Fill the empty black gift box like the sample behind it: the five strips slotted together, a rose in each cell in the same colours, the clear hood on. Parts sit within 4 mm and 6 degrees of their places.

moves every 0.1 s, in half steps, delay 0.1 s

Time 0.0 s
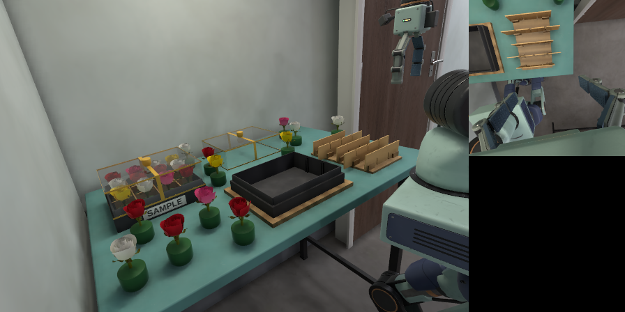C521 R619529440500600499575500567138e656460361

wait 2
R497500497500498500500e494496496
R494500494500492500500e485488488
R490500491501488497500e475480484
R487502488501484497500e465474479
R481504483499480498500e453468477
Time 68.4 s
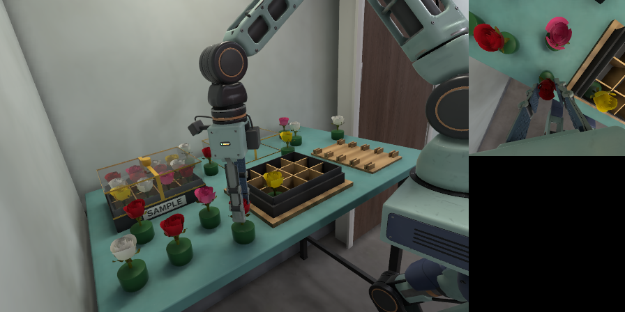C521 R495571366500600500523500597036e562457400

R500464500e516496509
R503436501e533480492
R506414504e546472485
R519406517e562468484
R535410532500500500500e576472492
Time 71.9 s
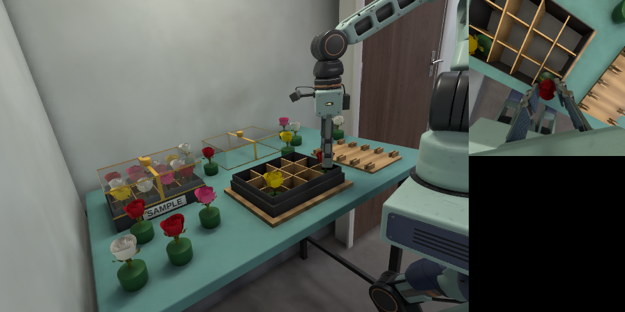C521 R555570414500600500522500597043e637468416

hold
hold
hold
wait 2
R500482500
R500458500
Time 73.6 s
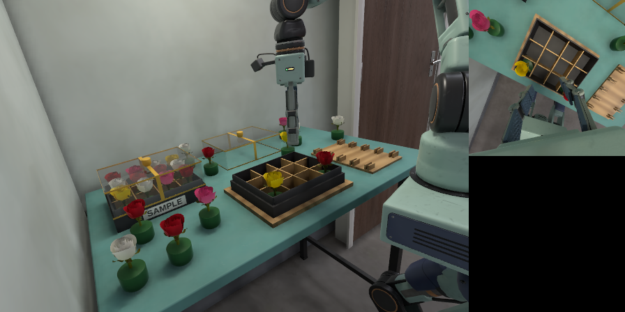C521 R526547403501600500523500597064e607454411

R405504462e402498500
R405506462e402504500
R407506461498500501500e404512501
R407506461e405520503
R405506462e405528503
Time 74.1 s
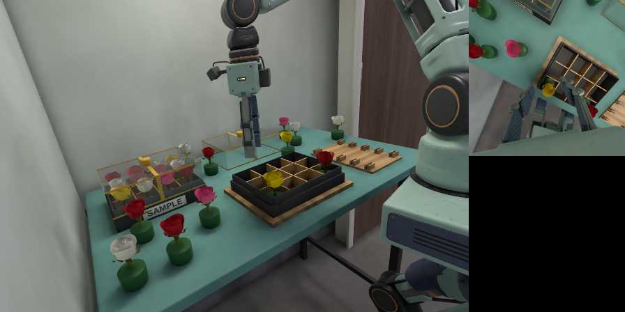C521 R500548393501600499523500597064e580457411

R405506462e406532498
R412514464e413534494
R422522467e421536493
R446530479
R473534491
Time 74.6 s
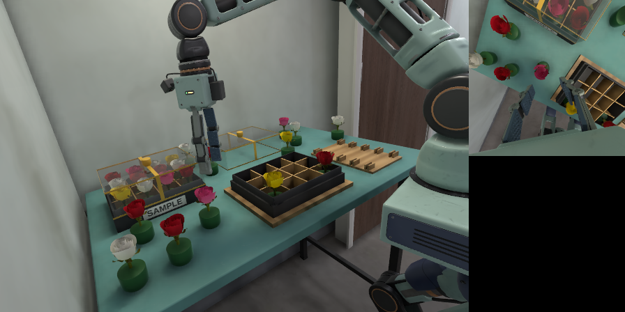C521 R477551383501600500523500597064e557466410

R493522498
R498508501
R500500500
hold
hold
hold
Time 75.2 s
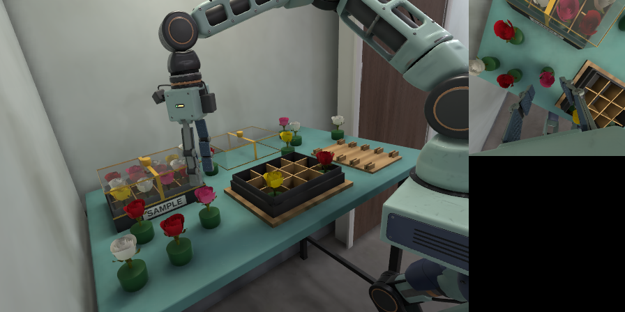C521 R475555383500600500523500597064e556467411

R501522502
R499544504
R499558503
R500560500e483522512
R500550500e485520512
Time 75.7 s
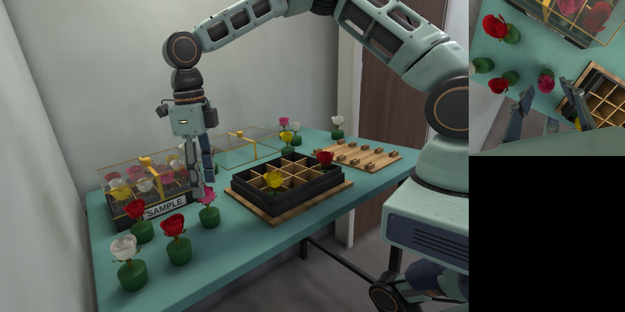C521 R475566383500600500522500597064e553470413

R501536502e490514508
R500516500
R502504499
hold
R500500500500500500472
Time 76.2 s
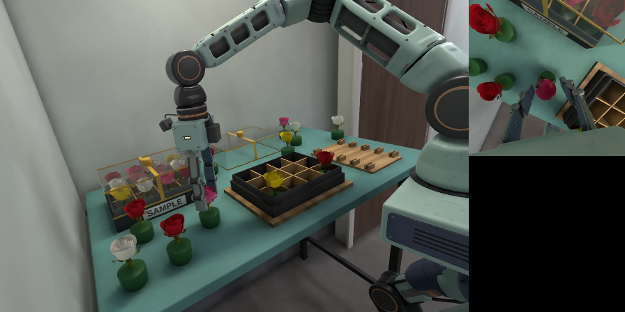C521 R475571383500600500522500597064e552472414

hold
hold
hold
hold
hold
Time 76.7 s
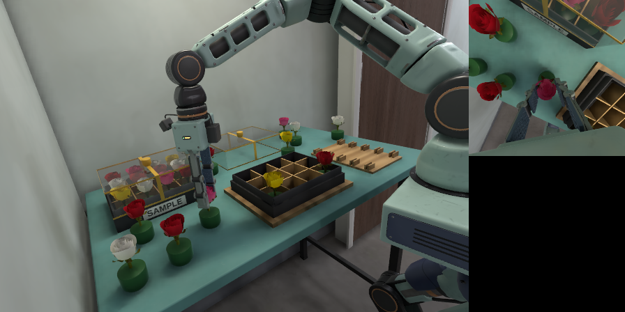C521 R475571383500600500522500597039e552472414

hold
hold
R500482500
R503462501
R510438505
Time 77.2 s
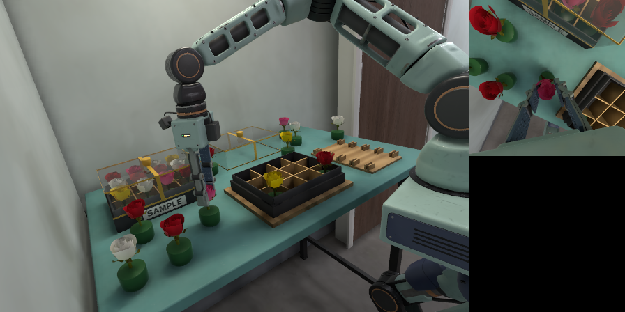C521 R475567383500600500522500597037e553470413

R521420510e540468494
R540416515e556462497
R559422521e573454495
R573434526e585454493
R580446528e590458491
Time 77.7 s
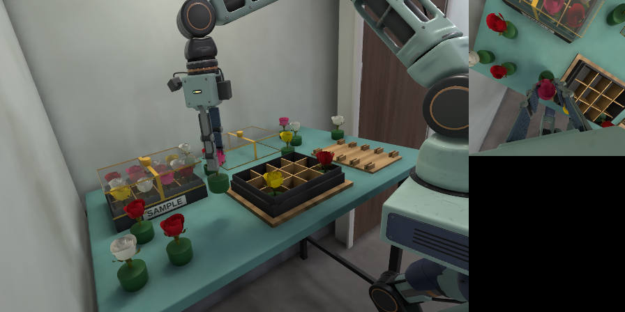C521 R487547388499600500522500597037e570459411

R588458532e598462488
R591466533e598470488
R593474534e601480491
R594480536502498499500e599490496
R596486535e599502504
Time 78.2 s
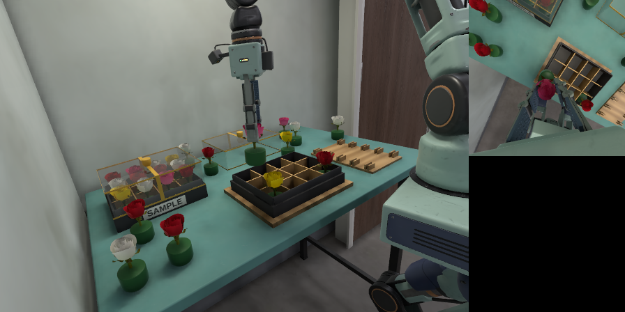C521 R512538396499600500522500598037e598452408

R598492537499500498500
R598504537
R591516533
R576536528
R557552522
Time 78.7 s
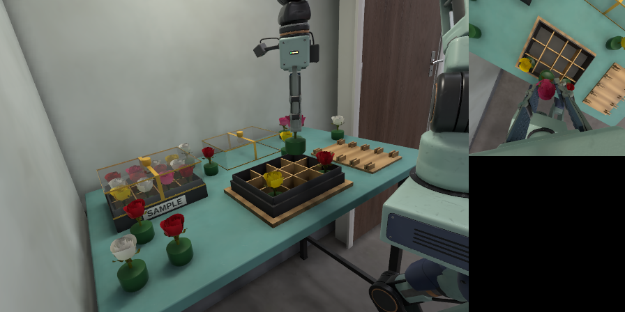C521 R537542405499600500522501598037e624458411

R533552514
R513542506
R504524501
R500508500
hold
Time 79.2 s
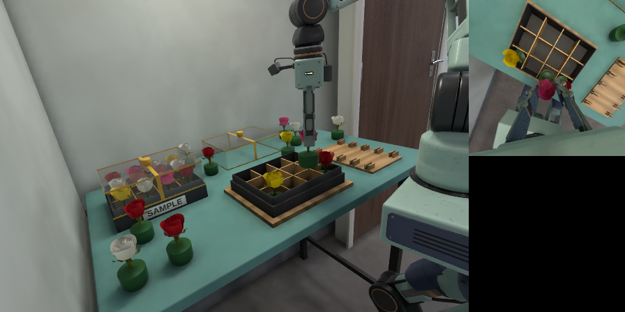C521 R541551406500600499522501598037e627460412

hold
R503518501
R503540501
R503552501
R500554500
R500552500e481502513
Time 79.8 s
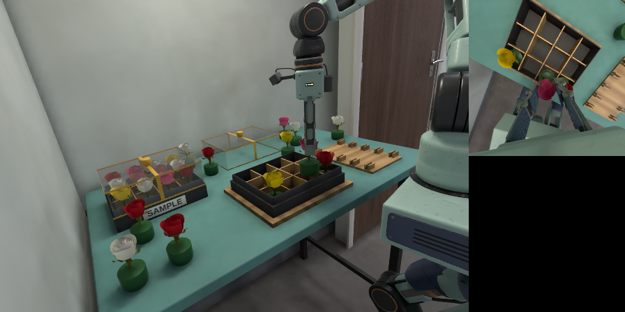C521 R542559407500600499522500598037e624460413

R500548500e481504513
R500536500e486502507
R499524498e489500504
R500512500e494500502
R500504500500500500527
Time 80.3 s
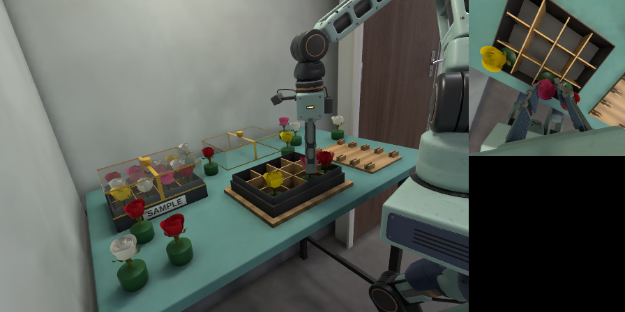C521 R542570407500600499522500598037e620460416

hold
hold
hold
hold
hold
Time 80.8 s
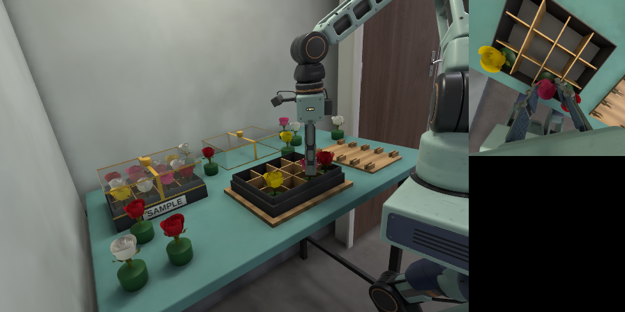C521 R542570407500600499522500598051e620460416

hold
hold
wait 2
R500478500
R500452500
R499424504
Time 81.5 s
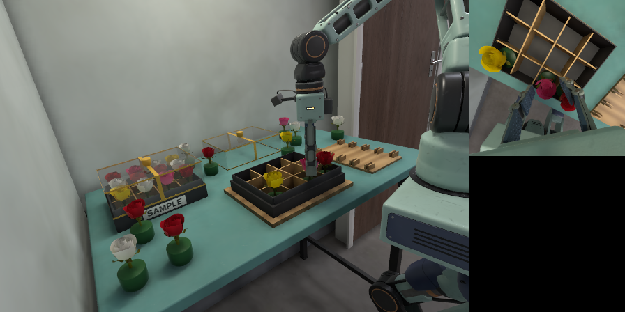C521 R542567407500600499522500598064e622460414

R498408513500500500500e536504489
R499414543
R498440575
R495464598
R493482609
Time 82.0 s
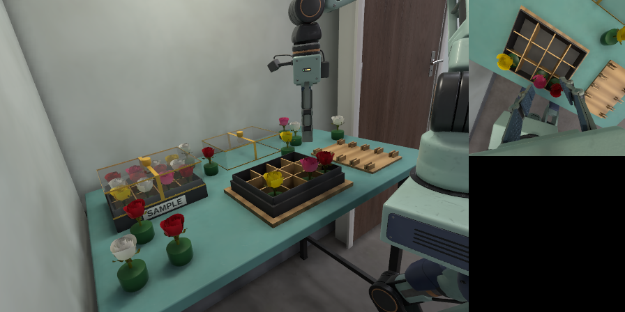C521 R541547418500600499522501598064e628463414

R494494613502500499500
R494498613e485524535
R495498615e482528538
R495500615e480528537
R494502613e476530539
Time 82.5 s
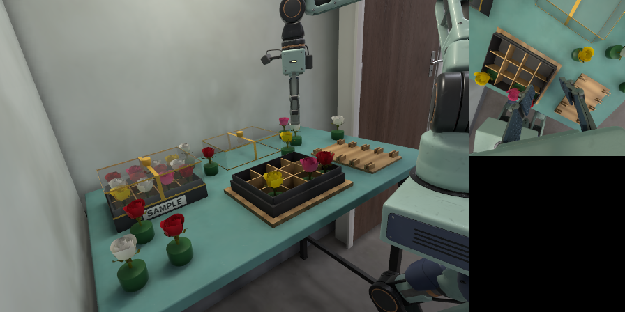C521 R540545448500600499522501598064e623470424

R495508608e473532537
R495524602e471536538
R496542589e475538537
R497548556e486532526
R497544527e497522516
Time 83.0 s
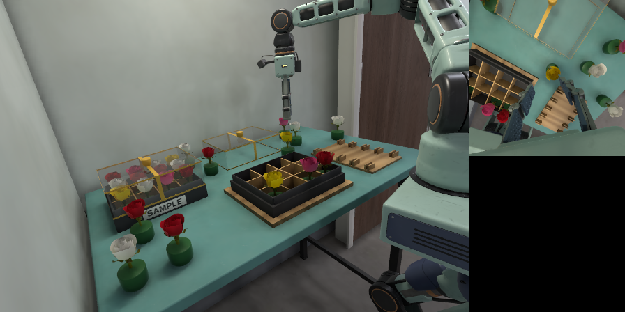C521 R540551475500600498522502598064e617480435

R499526509
R499510503
hold
hold
hold
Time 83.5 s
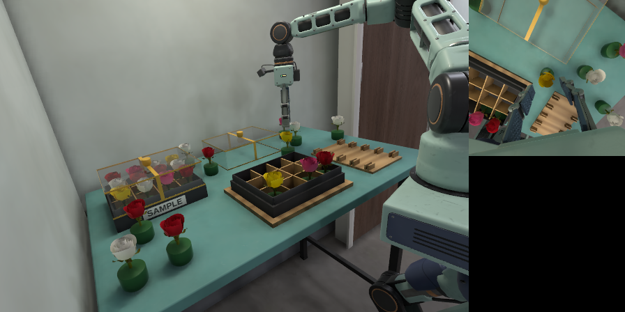C521 R539555476500600500522500598064e617481436

hold
R502520499
R504542499
R504556499
R502556499e507524512
R500548500
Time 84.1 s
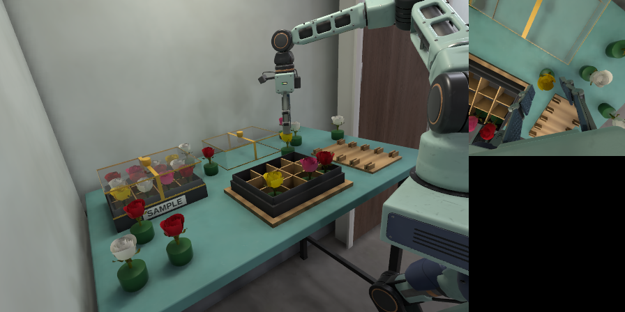C521 R540564476500600500522500598064e618485438

R500534500
R499518498
hold
hold
R501498502500500500473
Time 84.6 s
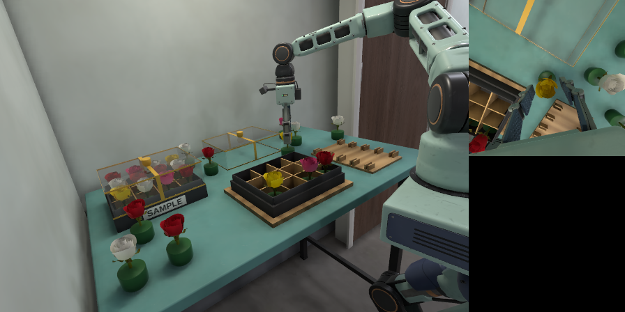C521 R540571476500600500522500598064e618486439

hold
R500500500
hold
hold
R500500500500500500494
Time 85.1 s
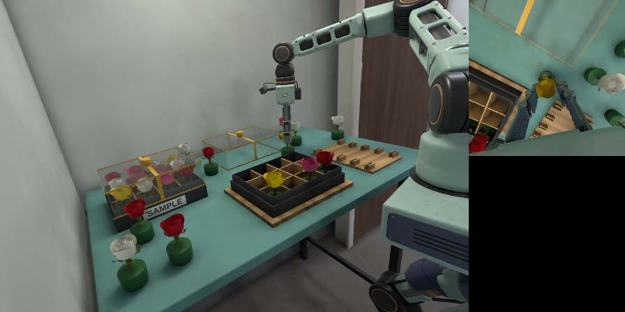C521 R540571476500600500522500598040e618486439

hold
hold
hold
R500500500500500500490
hold
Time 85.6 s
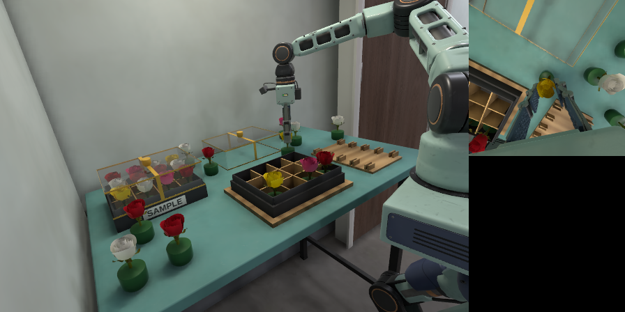C521 R540571476500600500522500598035e618486439

R500500500500500500504
hold
hold
R500500500500500500497
hold
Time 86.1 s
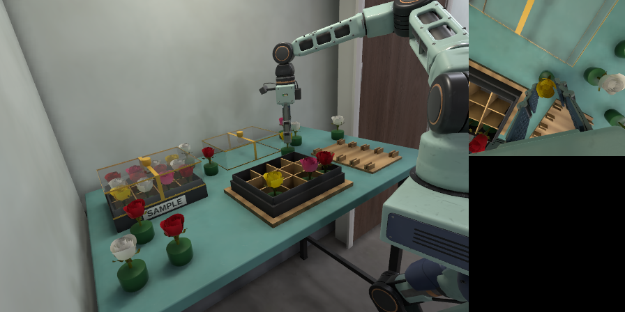C521 R540571476500600500522500598039e618486439

hold
hold
hold
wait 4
R500498500
R499484498
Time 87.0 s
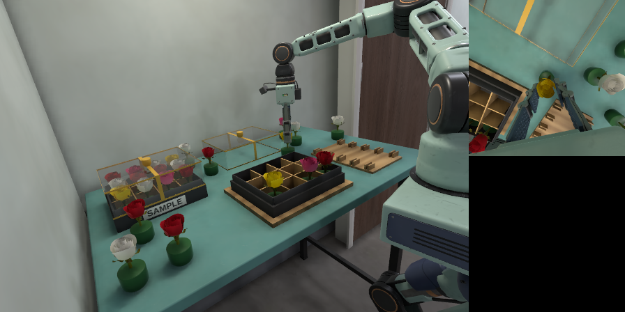C521 R540571476500600500522500598037e618486439

R500464494
R500442477
R498430458e509462473
R498434435e514460467
R497444420e515458465
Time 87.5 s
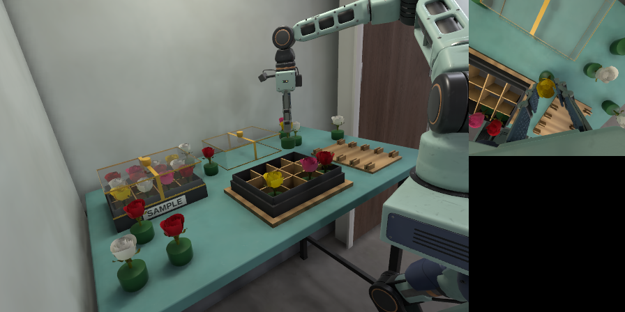C521 R539556467500600500522500598037e620478433

R497452410
R497460405
R497474410
R497486422
R497506446e505494492
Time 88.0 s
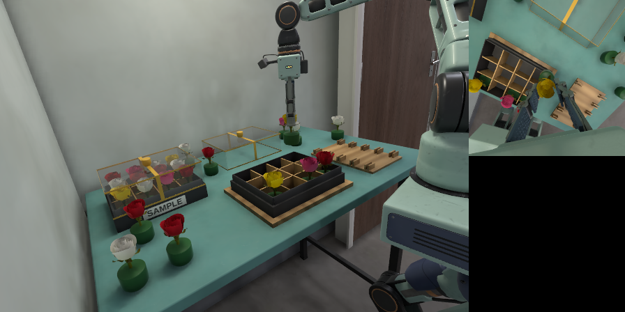C521 R538547444500600501522499598037e623467422

R498522471
R499518492
R499506498
hold
hold
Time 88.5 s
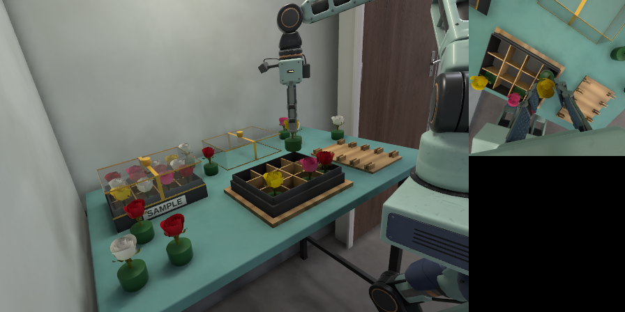C521 R538550440500600500522500598037e623468423

R502518499
R502540499
R500552500
R500556500
R500554500e496518518
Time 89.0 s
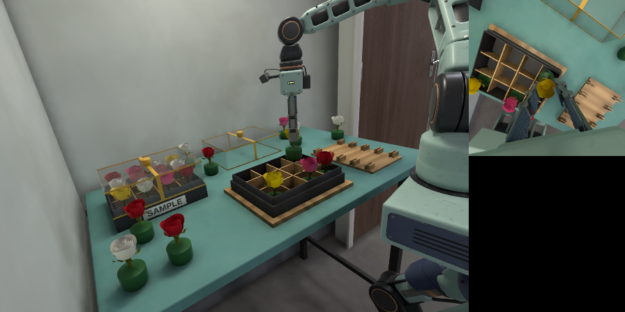C521 R538561440500600500522500598037e622470425

R500548500e498518518
R500536500e497514514
R500524500
R502512499
R500504500500500500527
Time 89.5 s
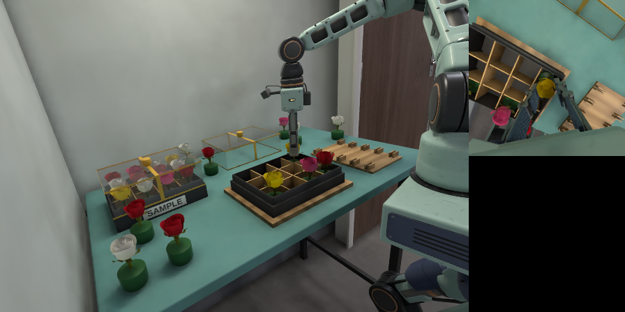C521 R538570440500600500522500598037e621473429

R500500500
hold
hold
hold
hold
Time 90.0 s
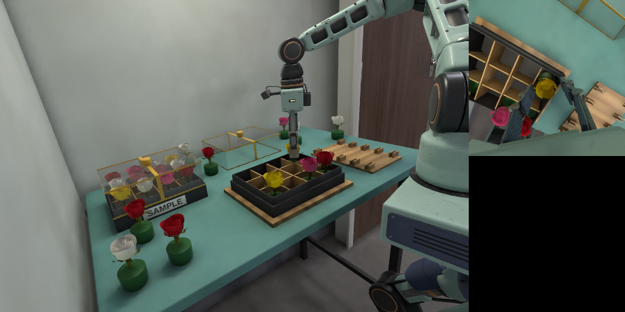C521 R538570440500600500522500598064e621473429

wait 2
R500478500
R500452500
R496424501
R489410504500498500500e499480481
R461420510500496500500e472490500
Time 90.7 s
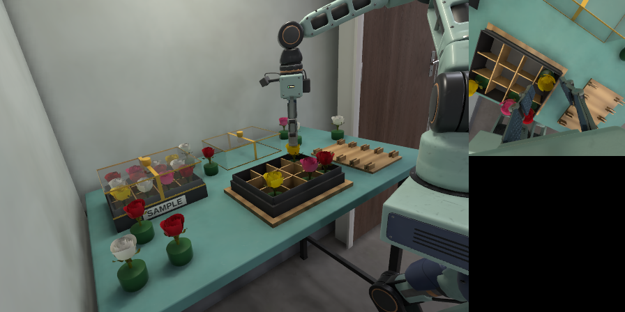C521 R537555440500600500521500598064e622469424

R431446516500492500500
R408474521499490498500
R396492523499490498500
R390504525500488500500e396534536
R391506527501488502500e398540531
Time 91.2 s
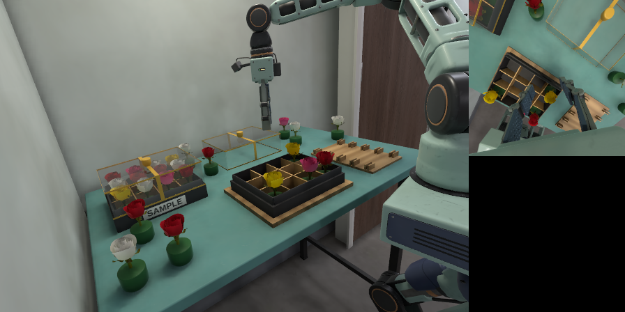C521 R513547446501600499513501599064e599472432

R393508526501488502500e397542522
R394508526503488501500e396542512
R394510526503488501500e394544502
R394512526503490501500e391546493
R396518525503490503500e390550485
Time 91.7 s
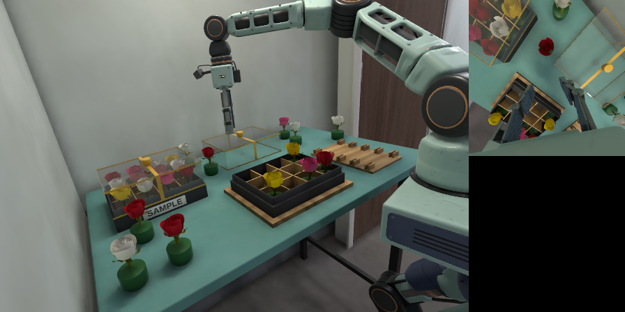C521 R484549454501600499502501600064e569485434

R404524524503490503500e398552477
R434532518503492501500
R467536508
R489524506
R497508503
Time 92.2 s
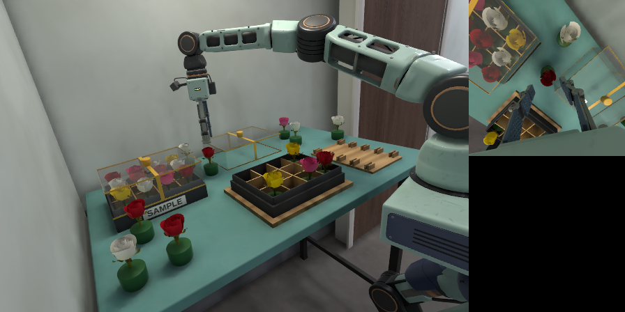C521 R469556457501600500496501600064e552494431

hold
R500500500
R501504502
R497520503
R495540504
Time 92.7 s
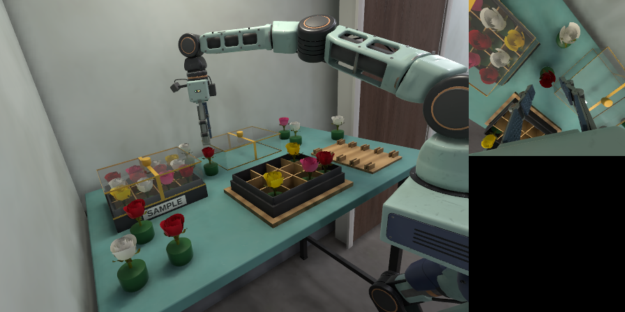C521 R469558458500600500496500600064e552495431

R496554501
R498558501
R500544500
R500532500e506518511
R500516500
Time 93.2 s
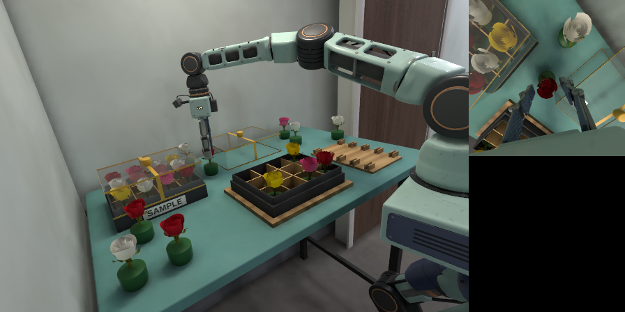C521 R468570458500600500496500600064e553500434

R500506500
hold
R500500500500500500473
hold
hold
hold
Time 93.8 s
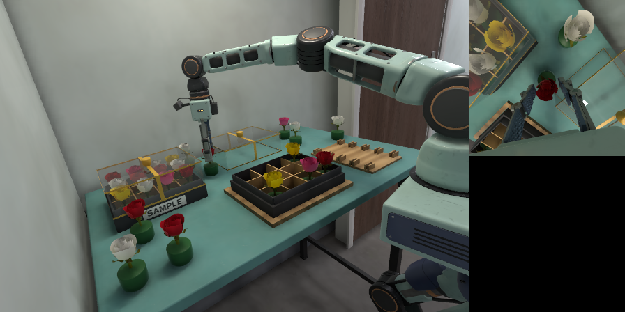C521 R468571458500600500496500600047e553501434

hold
hold
hold
hold
R502482499
